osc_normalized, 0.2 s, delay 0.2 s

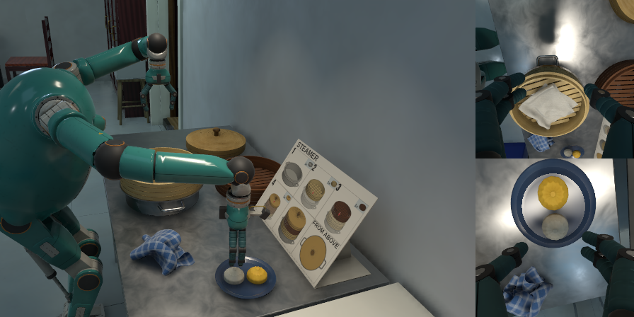R 462 -646 104, 0 -1 -100, -28 -96 1, 72, tips 0 -45 145, 12 44 146, -12 44 147. L 390 23 299, 0 0 -100, 100 -8 0, 79, tips 0 49 145, 12 -47 147, -12 -47 147. Base. Camera 132 -1428 764, 35 84 -42, 93 -36 6

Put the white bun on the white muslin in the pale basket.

[-0.002, 0.000, -0.168, 0.000, 0.000, 0.000, -0.14, 0.000, 0.000, 0.000, 0.000, 0.000, 0.000, 0.000, 0.000, 0.000, 0.000, 0.000, 0.000, 0.000, 0.000, 0.000, -0.25, 0.000, 0.000, 0.000, 0.000, 0.000, 0.000, 0.000, 0.000, 0.000, 0.000, 0.000, 0.000]
